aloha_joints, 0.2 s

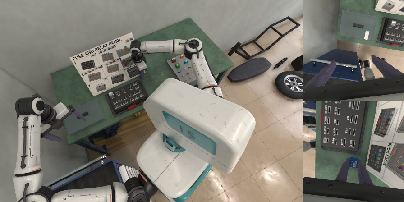R joints 103 36 -105 77 -78 86 -32, 549 -230 931, -1 0 -100, 95 -32 0, 27. L joints 124 47 -100 86 112 -107 41, 468 283 1117, 0 0 -100, 0 -100 0, 128. Torso joints 334. Base. Camera 25 133 1822, 34 -27 -90, -71 -70 -5
[2.163, 0.820, -1.741, 1.506, 1.959, -1.862, 0.710, 1.00, 1.791, 0.621, -1.829, 1.349, -1.367, 1.492, -0.553, 0.21, 0.334, 0.000, 0.000, 0.000]

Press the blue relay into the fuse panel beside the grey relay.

[2.162, 0.821, -1.741, 1.506, 1.959, -1.861, 0.709, 1.00, 1.776, 0.473, -1.822, 1.259, -1.349, 1.482, -0.498, 0.01, 0.335, 0.000, 0.000, 0.000]
